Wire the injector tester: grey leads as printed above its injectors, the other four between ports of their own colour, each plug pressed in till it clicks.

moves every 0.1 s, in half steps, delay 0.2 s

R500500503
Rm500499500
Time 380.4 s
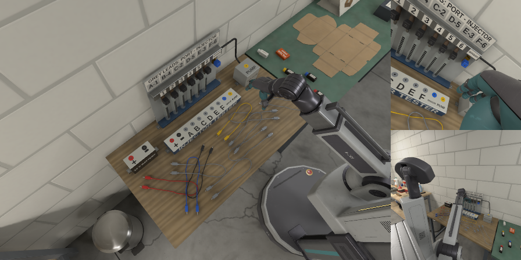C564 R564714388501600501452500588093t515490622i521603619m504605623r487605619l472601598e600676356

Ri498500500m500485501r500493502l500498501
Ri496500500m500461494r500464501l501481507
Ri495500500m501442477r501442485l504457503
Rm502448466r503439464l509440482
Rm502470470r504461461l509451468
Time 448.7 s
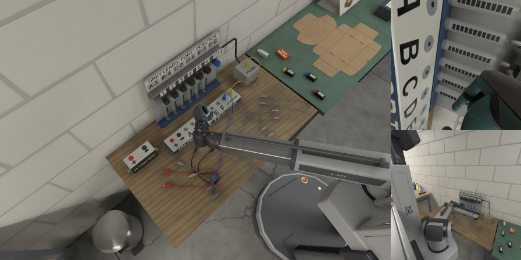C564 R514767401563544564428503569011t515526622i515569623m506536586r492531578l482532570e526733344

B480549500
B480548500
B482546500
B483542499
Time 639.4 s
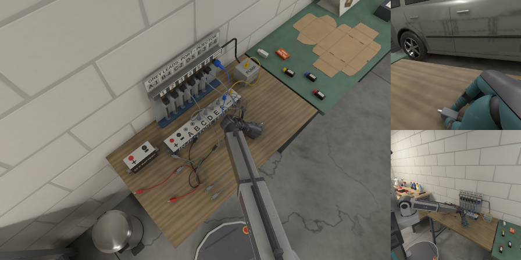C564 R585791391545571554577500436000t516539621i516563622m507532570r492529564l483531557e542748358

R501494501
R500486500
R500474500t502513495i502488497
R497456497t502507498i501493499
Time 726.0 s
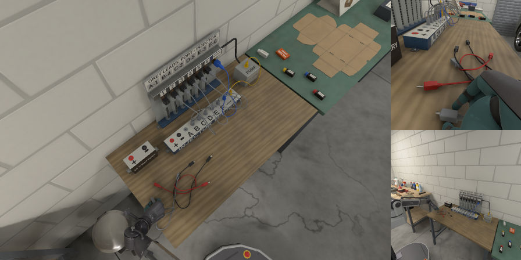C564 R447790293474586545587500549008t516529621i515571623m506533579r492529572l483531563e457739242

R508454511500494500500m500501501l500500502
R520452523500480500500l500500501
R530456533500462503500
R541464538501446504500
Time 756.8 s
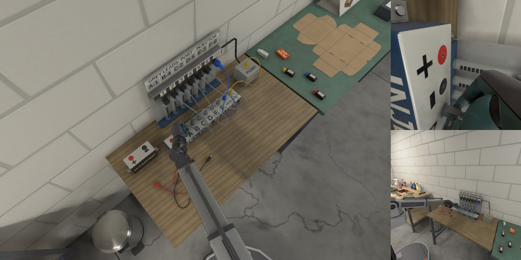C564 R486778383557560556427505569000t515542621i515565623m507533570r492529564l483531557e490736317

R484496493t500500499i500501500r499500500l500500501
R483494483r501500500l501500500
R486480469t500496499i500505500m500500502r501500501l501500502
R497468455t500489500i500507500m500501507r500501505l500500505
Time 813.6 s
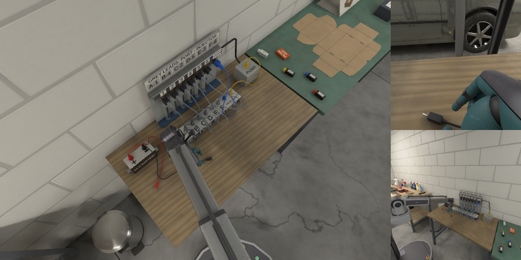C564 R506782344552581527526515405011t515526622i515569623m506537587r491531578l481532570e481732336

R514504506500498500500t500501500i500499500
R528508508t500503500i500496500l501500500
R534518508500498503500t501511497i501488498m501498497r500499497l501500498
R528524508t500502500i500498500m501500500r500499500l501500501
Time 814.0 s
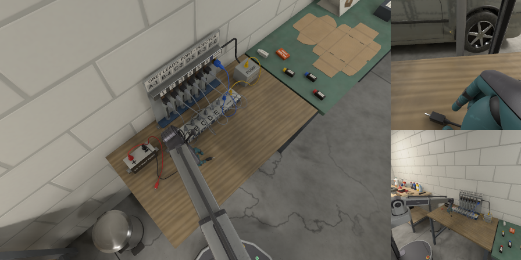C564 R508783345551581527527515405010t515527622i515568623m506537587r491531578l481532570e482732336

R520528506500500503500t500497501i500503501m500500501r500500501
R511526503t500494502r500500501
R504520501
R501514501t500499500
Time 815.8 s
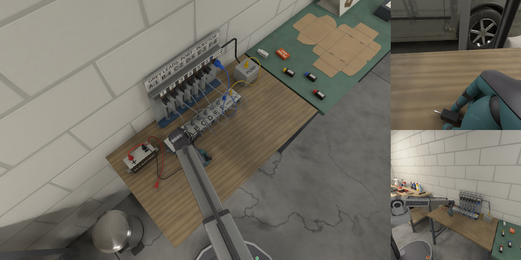C564 R514790346550582527527515405004t515531622i516564622m506536587r491531579l482532570e488739337

Rt500504500
Rt500504500i499508501
Rt500504500
Rt500503499i500499500m500500499
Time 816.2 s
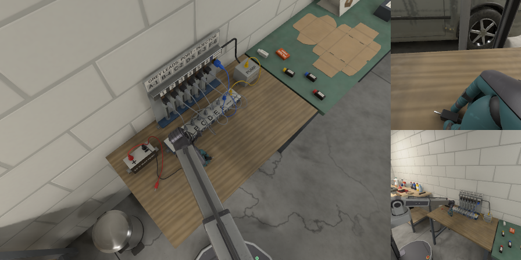C564 R514790346550582527527515405000t515535622i516563622m506536587r491531579l482532570e488739337

Rt501510496i501490498m500499496r500499497l501499498
Rt502517492i503481495m500498496r500499496l501499496
Rt502518492i503480494m500498496r500499496l502499496
R501500501t502520491i503479493m501498496r500499496l502500496
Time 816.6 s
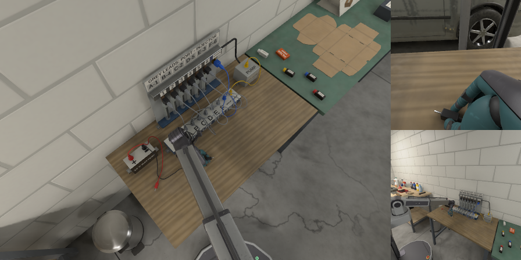C564 R514791346550582527527515405000t516538621i516563622m506536585r491531577l482532569e488739337

R501496501m501498496r500499496l502500496
R501488501t501517493i502483495m500499496r500499496l501499496
R500478500t501511496i502490497m500499496r500499496l501499496
R499464499501500501500t501509497i501492498m500499496r500499496l500499496
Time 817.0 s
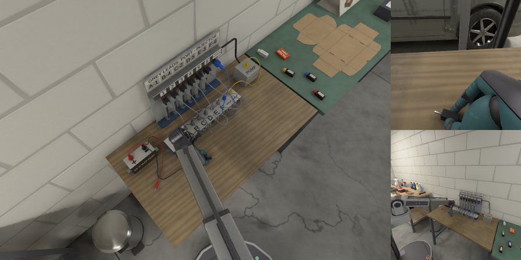C564 R514790346550582527527515405000t516538621i516561622m507534581r492530573l483531564e488738337

R494450494504498501500i501491498m500499496r500499496
R490440490514500500500m500499496r500499496l500500498
R483436489530506496500m500499496r500500496l500501498
R479442487544512493500t501511496i502488497m500500496
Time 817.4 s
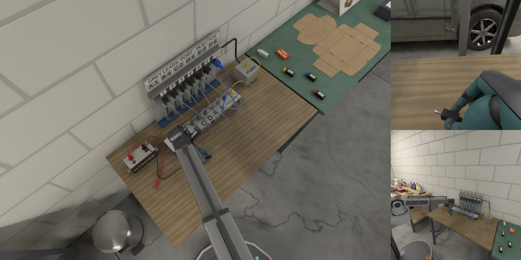C564 R513781346549582530527518406000t515538621i516563622m507532576r492528569l483530559e488732336

R475452489554516489500t501513495i502486496r500500497
R473462490559520489500t501511496i502488497m500500497r500500497
R470468493564520493500t501510497i501490498m500500498
R470472493564520499500t501509497i501491498
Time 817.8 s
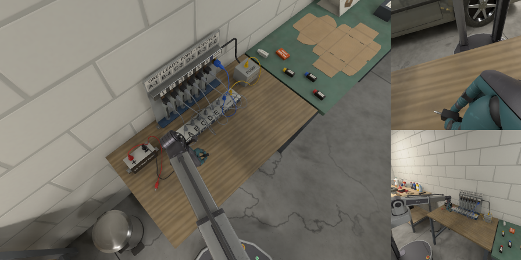C564 R508769344557565550521547414000t515538621i516562622m507532572r492528566l483531557e484720324

R469476494564520501500t501510497i501489498r500501498
R467480496562520506500t501509497i501491498
R467482496561520510500t501510496i501490497
R467484499561520516500t502513495i502488497
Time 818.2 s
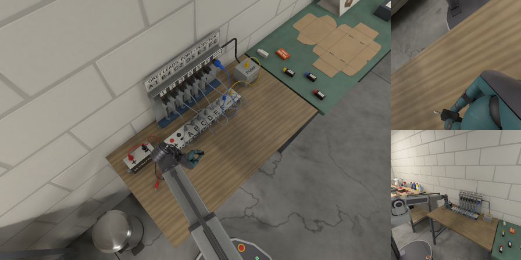C564 R502762343566537565510581443000t515537622i516562622m507532570r492528565l483531557e477717310

R466484500559518520500t502515494i502485496
R466486503558516524500t502516493i503483495
R465488507558514530500t502518492i503481494
R466490511557514534500t503520491i504479493
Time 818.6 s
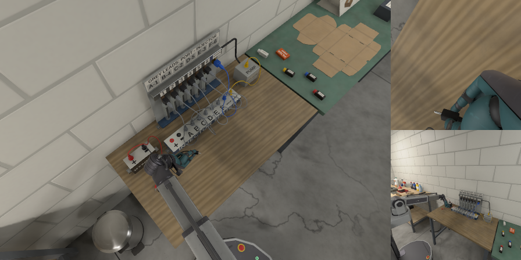C564 R495758343572517567494598482000t515538622i516562622m507532570r492529564l483531557e473717299

R466490514554514537500
R465494518551512540500
R466496523548510542500
R467500524545510548500
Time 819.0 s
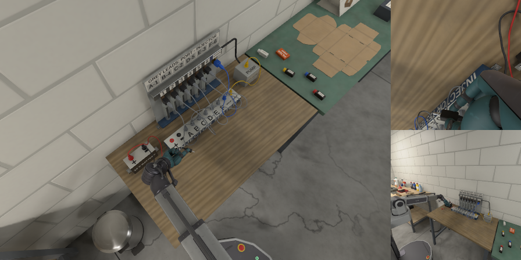C564 R488756344576509564473594519000t515538622i518562622m507532570r492529564l483531557e471717291

R469504528542508551500
R470506533540506554500
R473508535535506555500
R476512541531504559500
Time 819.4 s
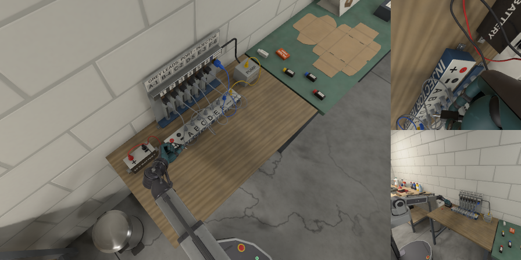C564 R480756350577515562444564553000t514539621i519561622m507532570r492529564l483531557e471720288

R480518548527504561500
R487524555523504559500
R494528559517504557500
R501534561511504545500
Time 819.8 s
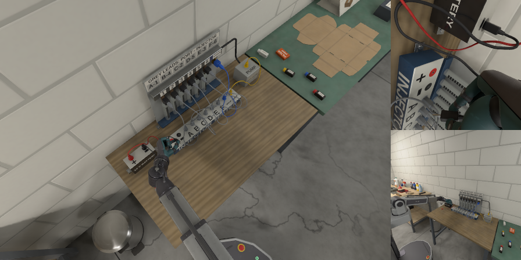C564 R474759358569534564428523565000t514539621i519561622m507532570r492529564l483531557e474724290

R508538562506504525500
R511536557500504508500
R510528541499504501500
R510518524t503517493i499483495
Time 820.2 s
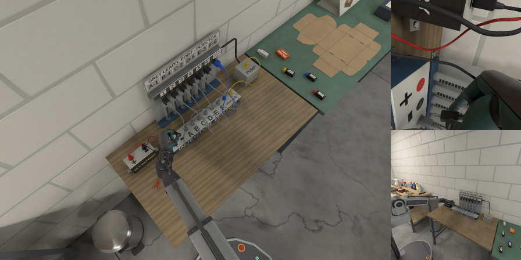C564 R474766369560546565427500568000t514539621i519561622m507532570r492529564l483531557e479731299

Rt502511496i498489497l501500500
Rt502509497i499491498
Rt503510497i501490498
hold
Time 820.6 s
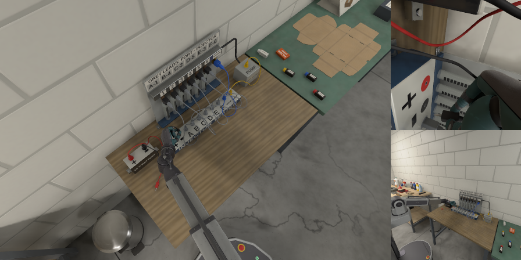C564 R476770375561547564428499569000t513538622i516562622m507532570r492529564l483531556e479735305

R500500503500500508500l500500501
R501502501501500521500
R503504500503500528500
R504506499503498531500
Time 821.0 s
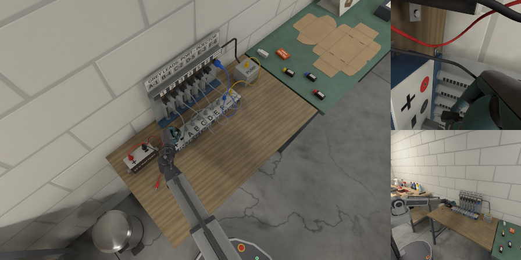C564 R475770375560548564428498569000t513537622i516562622m507532570r492529564l483531556e479734305

R503506500503498525500
R501502501501500513500
hold
R500500500
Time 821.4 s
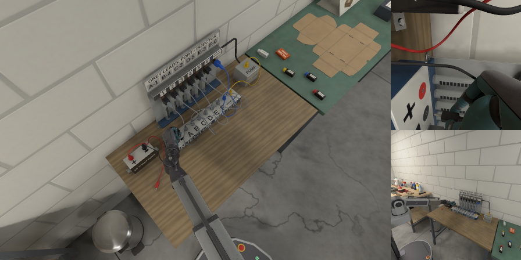C564 R475772374548558565430481568000t513537622i516562622m507532570r492529564l483531556e485735304

hold
R500504500
R501510501499500501500
R501512501496500501500
R501510501
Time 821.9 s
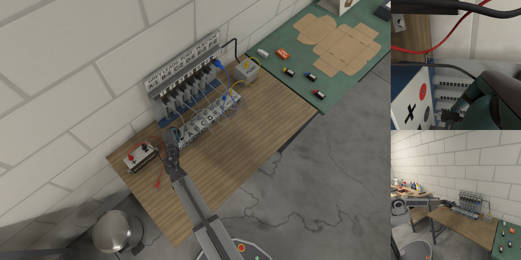C564 R475772374548559565430481569000t513537622i516561622m507532570r492529564l483531556e485736304

R500508500
R500508500
R501510501
R501512501
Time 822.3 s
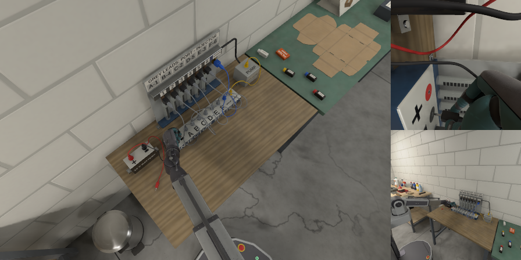C564 R475774374548560564430482569000t513537622i516561622m507532570r492529564l483531556e485737304

R501510501
Rt503513495i502489497
Rt504515495i502487497
Rt504517494i502484496
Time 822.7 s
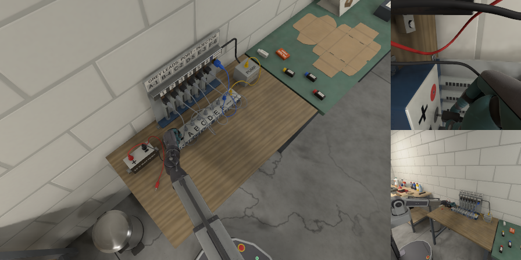C564 R475776374548560564430482569000t513537622i516561622m507532570r492529564l483531556e485738304

Rt505518493i503482495
Rt505520491i503480494
R503506503t507530484i506470488m500500501l501500501
R504508501501500501500t508535479i507464483
